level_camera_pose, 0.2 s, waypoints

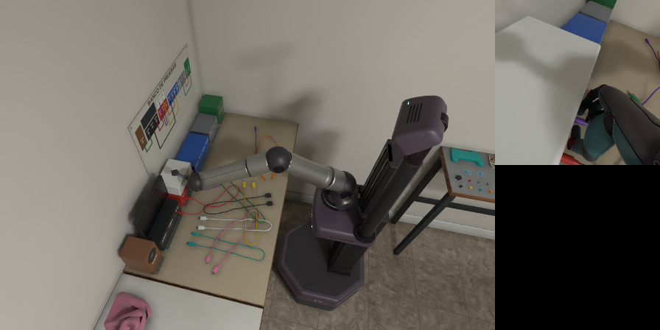R -274 1190 810, -37 93 -6, 23 15 96, 9, tips 16 29 107, 18 64 108, 6 43 70, -10 42 60, -22 40 55. Base. Camera 1220, 0 78 63, 100 0 0
R431797453463593494523515596009t500500500i500500500m500500500r500500500l500500500 B500500500

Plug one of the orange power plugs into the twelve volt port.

R434795453463593494521515597007t501501500m500500504r500499502l501499503
